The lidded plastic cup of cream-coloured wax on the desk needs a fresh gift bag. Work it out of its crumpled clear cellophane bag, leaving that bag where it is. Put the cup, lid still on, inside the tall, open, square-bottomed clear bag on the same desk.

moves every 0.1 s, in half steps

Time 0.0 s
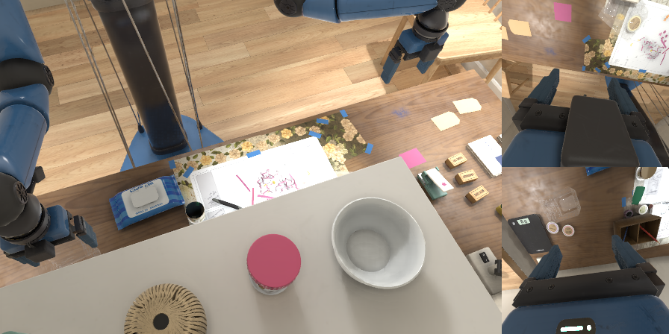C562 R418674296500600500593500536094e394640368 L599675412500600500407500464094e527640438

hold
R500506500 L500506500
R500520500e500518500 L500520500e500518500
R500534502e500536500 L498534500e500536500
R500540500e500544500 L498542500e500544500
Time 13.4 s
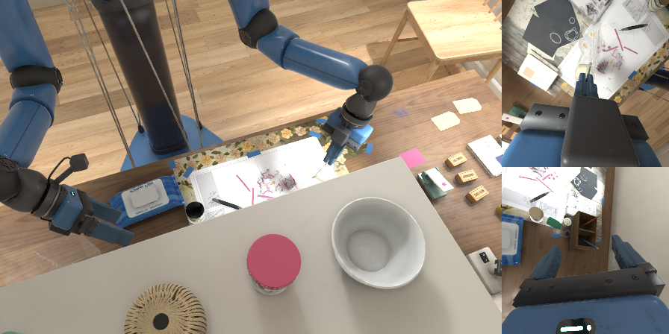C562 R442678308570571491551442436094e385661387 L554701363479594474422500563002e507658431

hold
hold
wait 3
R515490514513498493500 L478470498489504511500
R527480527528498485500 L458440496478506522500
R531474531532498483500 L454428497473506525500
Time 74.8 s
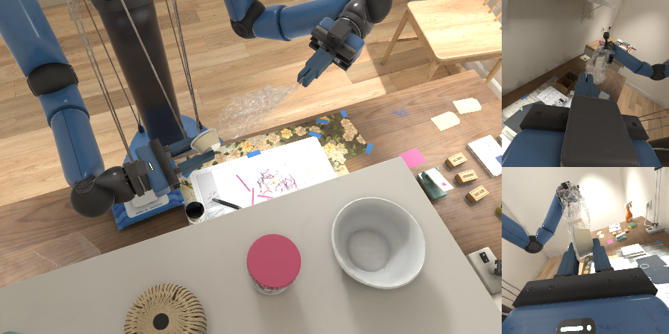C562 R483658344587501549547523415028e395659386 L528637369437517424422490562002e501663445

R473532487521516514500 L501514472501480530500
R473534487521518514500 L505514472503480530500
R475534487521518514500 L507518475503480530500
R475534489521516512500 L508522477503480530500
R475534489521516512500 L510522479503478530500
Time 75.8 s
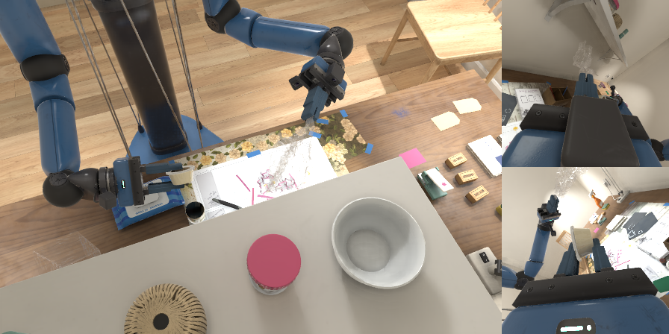C562 R468677337597512520508564423028e384665400 L533650357469494405424441528002e484666452

R473536489521516514500 L517536490505478531500
R473534489521516514500 L517540490505478529500
R473532489521518512500 L517540492505480527500
R471534491521518512500 L519542494505480527500
R467532493521516512500 L521544496507478529500
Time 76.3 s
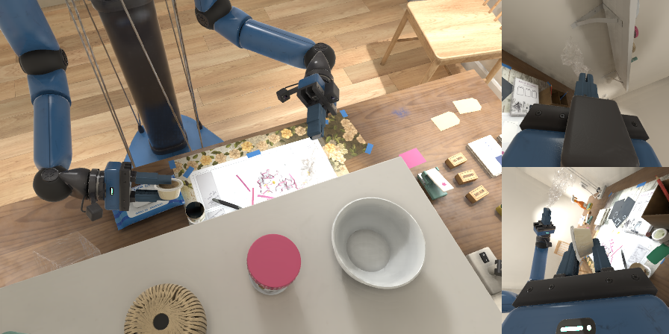C562 R460687334597521507488578438028e381666406 L538662355490493401440421511002e478666456

R460534494519516508500 L521546496507478529500
R456534494516520504500 L520550498505478527500
R452534497514522501500 L522552500505476527500
R448532499514520499500 L522556504507474527500
R446532498516520498500 L521558506507476527500
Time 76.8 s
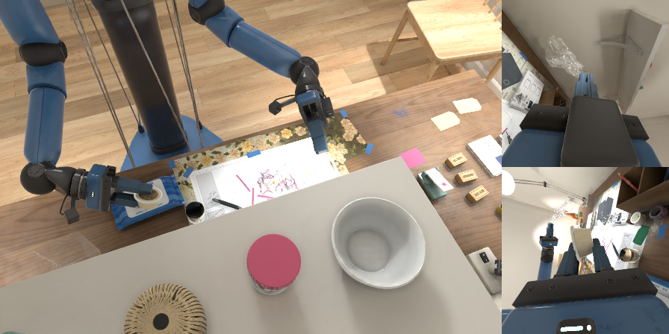C562 R447696333597523493476586455028e378666414 L544676355514500401462408495002e473666460

R448532499516520498500 L523558506508476525500
R448532499514520497500 L523558508508474523500
R448532499514520499500 L523560510508474523500
R446532498516520500500 L523562512506474525500
R446532498516522500500 L523562514506474523500
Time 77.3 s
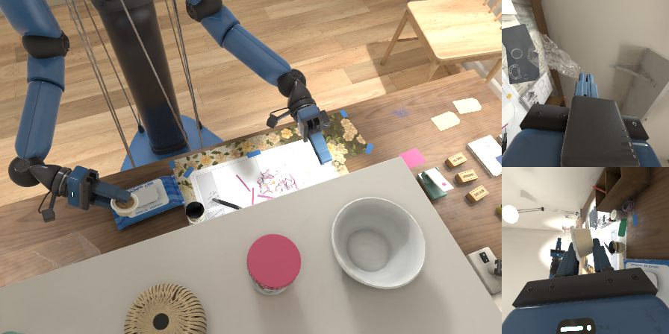C562 R432705333594524477470592474028e378666422 L551693357536511407487402483002e471666462

R446532498514522499500 L524564517508472521500
R446534498514520499500 L524564517508470521500
R446532498516520498500 L524564519506470521500
R446532498516520498500 L524564521506470519500
R448534499516520500500 L524562523506468517500
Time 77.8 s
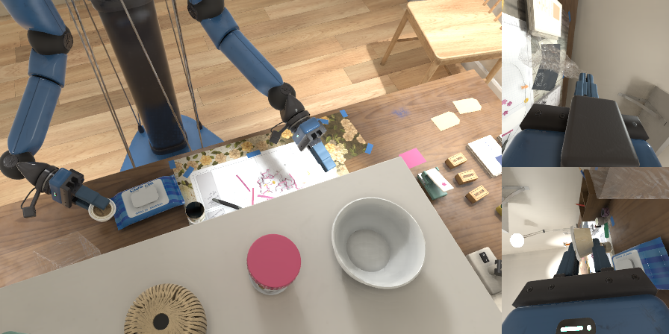C562 R416714332589527463469595494028e379666425 L558711362557525422512403477002e472666462

R446534498514520499500 L522560522506468517500
R444532498514522499500 L522558524505466515500
R446532498516522500500 L522556524505466513500
R448534499516520500500 L520552524505466509500
R452536499514518499500 L517546526505466507500
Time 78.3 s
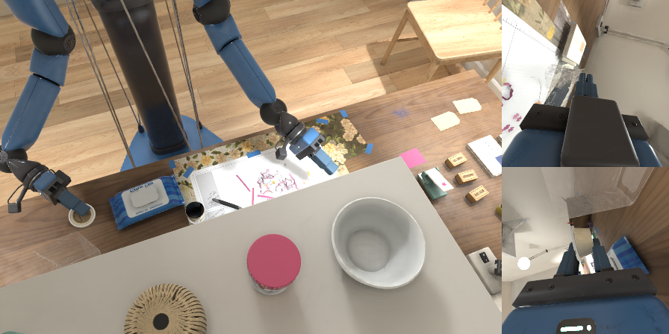C562 R401724332580533450471595514028e381666426 L564726369575536445530407480001e477666458

R466536499510514499500 L515540526504466504500
R480536500 L513534526504464504500
R492534499502502500500 L510524523504468500500
R498530500 L506516521502474498500
R500522500 L503510514500480498500
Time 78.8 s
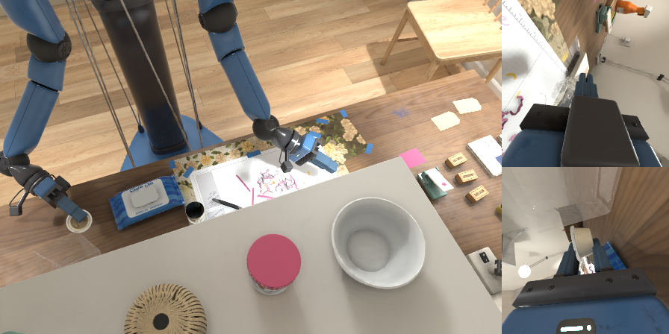C562 R397733332578534448472594519028e380666421 L566733376588537469535407487001e481666451

R500514502 L503506508500488500500
R500506500 L501504506502494500500
hold
hold
hold
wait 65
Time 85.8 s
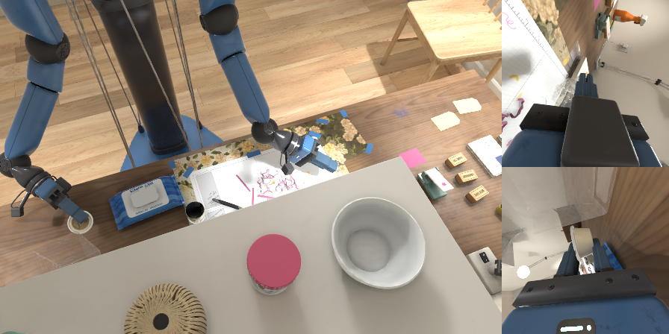C562 R397735332578534448472594519028e379666420 L567734376589537473535407488001e482666449

R500504500 L500496500
R500526500 L502486502499498494500
R500546500 L502476504495494489500
R500550502 L501472506495494487500
R498546500 L502470504497496486500
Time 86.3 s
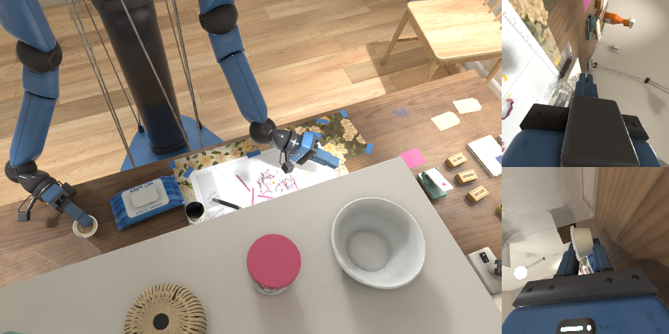C562 R397744332578534448472594519028e376666413 L567728377592529475528404492001e481666450

R498534500 L503470506497494486500
R500520502500500502510 L503470506495494485500
L503470506495494485500
L501472506495494485500
R500498500 L501470506495496485500
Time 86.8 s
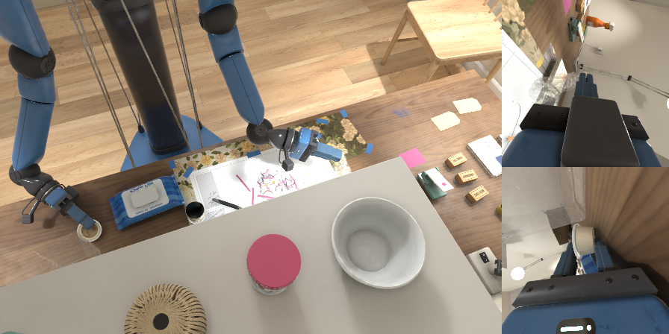C562 R397748332578534448472594519038e373666408 L568720379597515479515401496001e481666450

R500498500 L501472506497496488500
R500500500 L500482502499496492500
R498498500502500502508
R496498504503500506500
R489504507507500511500
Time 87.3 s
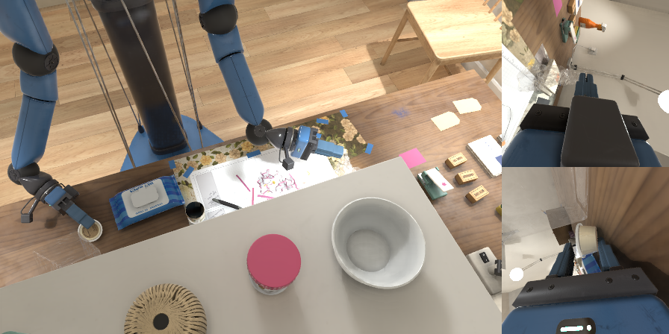C562 R397747332577536448469593520045e375666411 L568717379598511481510401498001e481666450

R483502510511500515500 L500498502
R479502512512500517500
R478500514511500515500
R478498516509500513500
R478498516505500509500 L500500498
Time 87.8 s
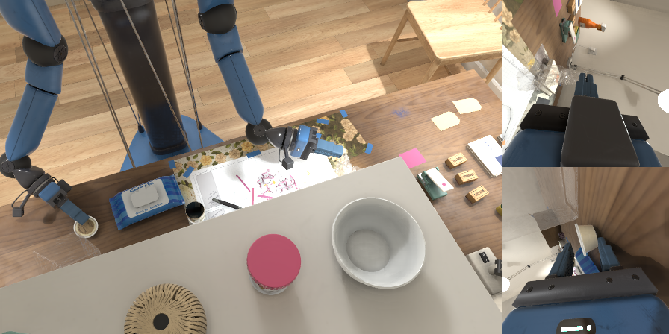C562 R391747336572551452458586528046e378667418 L568717380598511481510401497001e481666450

R476498516502500504500
R474500517502500504500
R476500516
R487500509502500502500
L500500502
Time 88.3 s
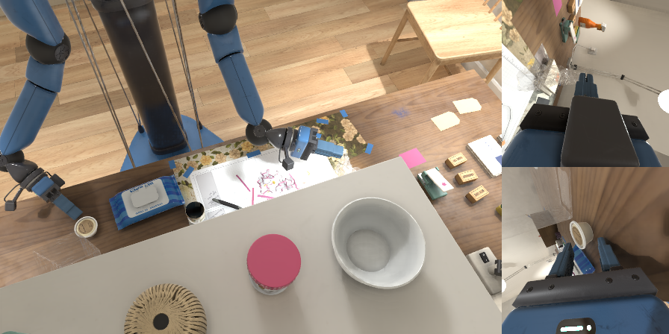C562 R386747339570553453456585529046e380666420 L568717379598511481510401498001e481666450

L500500502
hold
hold
R506484503486478515500 L525492507
R511472507473458529500 L549484515
R515476508468452533500 L556482518
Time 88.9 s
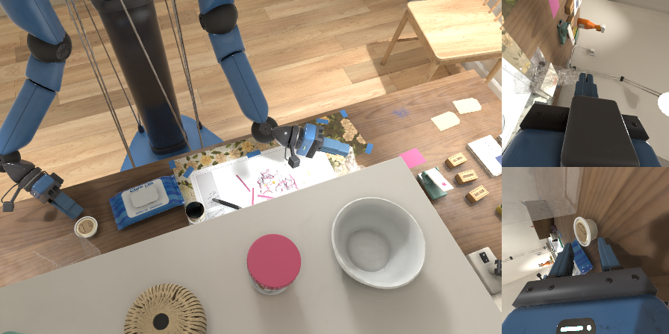C562 R387744340571557458443581513046e380666422 L573715381598511481510401497001e482666450

R515486508469450531500 L556484518
R513490507467448531500 L555490516
R509494507467446529500 L549496513
R509498507469446527500 L545502513
R508498505469448527500 L543506514
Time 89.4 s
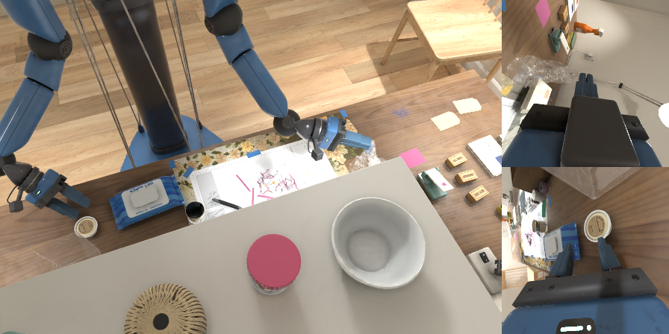C562 R391741342570567475430557457046e380666422 L588714385598511481510401497001e485666448

R508498505467446525500 L533512511500502502500
R506500505468444523500 L519518508500502504500
R504500504470444523500 L502522502501502506500
R504500502471446523500 L490526497501504508500
R502502500470444521500 L481530494501504508500
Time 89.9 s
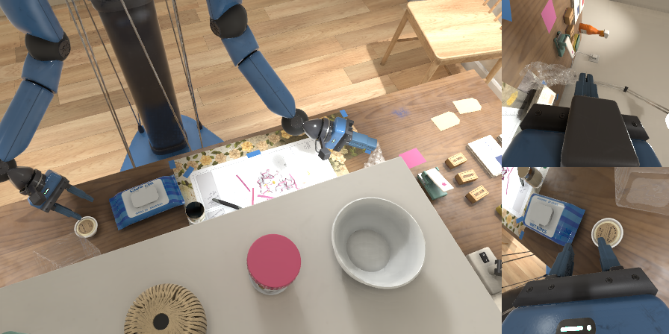C562 R393741343562578489456522413046e379666421 L592719387597515479515401497001e488665446

R500502500470442519500 L473530491503504508500
R500502500472442519500 L463532488503504508500
R500502500474442517500 L457534488501502508500
R500500500474442517500 L455534487501502510500
R500500498474440517534 L455534485503504510500
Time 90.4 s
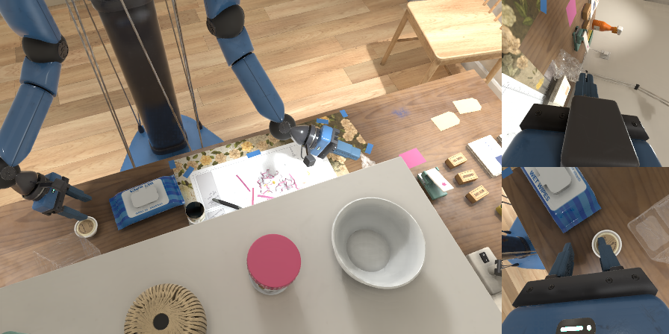C562 R393742343551586498510493401046e378666418 L581728384594523477523403494001e486666446

R498500496476440516500 L455534485503504508500
R499500494478440516500 L455536487503504510500
R499500494478438516500 L459536488503504510500
R497498494478438516500 L461538488503504510500
R497498494480438514500 L463538488503504510500
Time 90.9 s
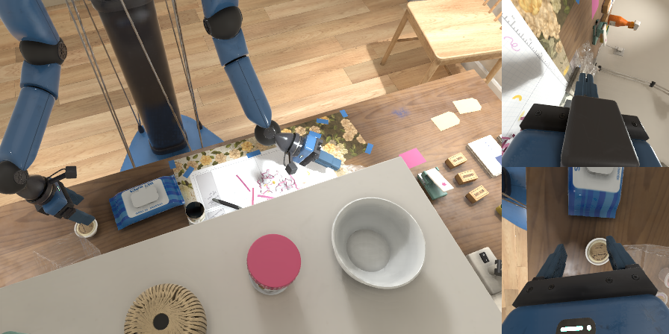C562 R392742342537593504560479423075e378666416 L570737380591531474530405490001e485666446

R499496492480436514500 L465538488503502510500
R499496490482436514500 L473532491501502508500
R497494488484436514500 L483524494
R497492486484436514500 L486524497
R499492486484436514500 L488522497
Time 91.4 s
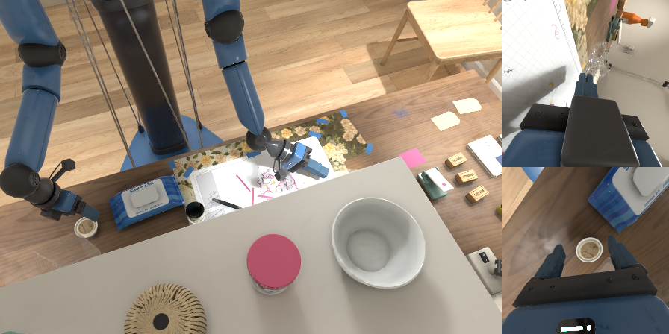C562 R392741338519598505597482483080e378666414 L562747378589538473536407488001e486665441

R499490486486436517500 L492512497
R499488486488436517500
R501488488493444513500
R501490490495454512500
R501492490495466510500
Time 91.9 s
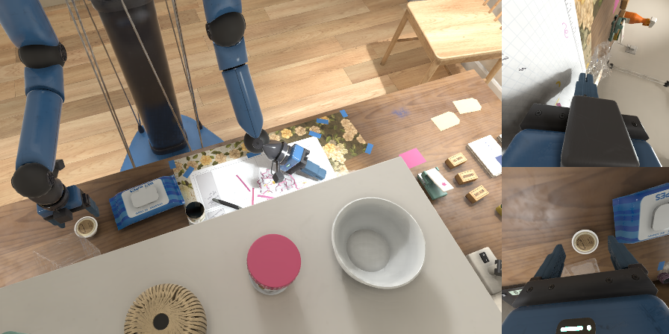C562 R392738335503600502592497539080e378666412 L561748377589538473536407489001e487664439

R501494492495478506500
R500496496498490502500
hold
R500500500500500500500
hold
R500502500 L500500498500500500507
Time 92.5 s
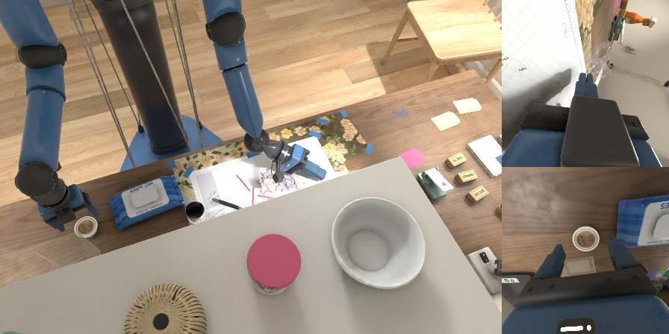C562 R392737334500600500587500549080e379666412 L561748377589538473536407488001e487664439

R500518502 L503500492
R500534502 L503500486
R500540500 L504500482
R500538498 L504500484500500500524
R500530500 L503500490
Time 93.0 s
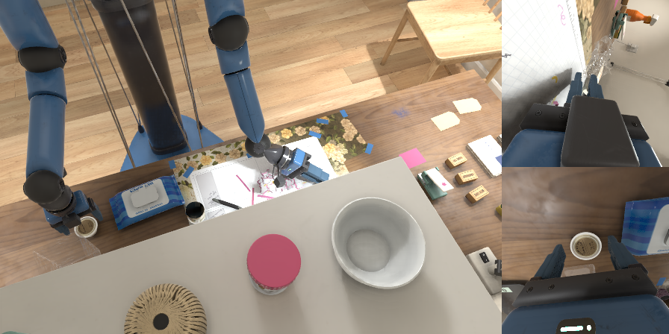C562 R392747334500600500587500548080e379666410 L562749374589538473536407489023e489663434

R500522500
R500516500 L500498500
R500514502
R500508502
R500502500
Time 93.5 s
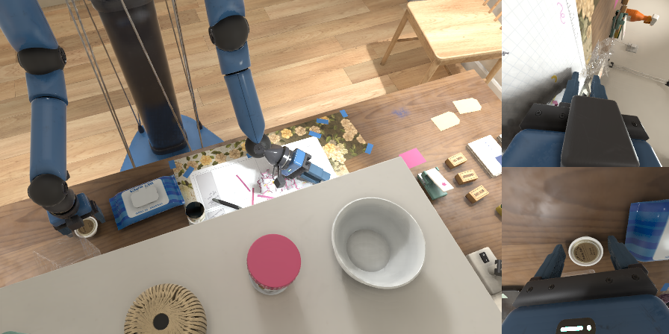C562 R392750334500600500587500548080e379666409 L562748374589538473536407489026e489663433

hold
R500500500500500500497 L500498500
hold
hold
hold
R500500500500500500497
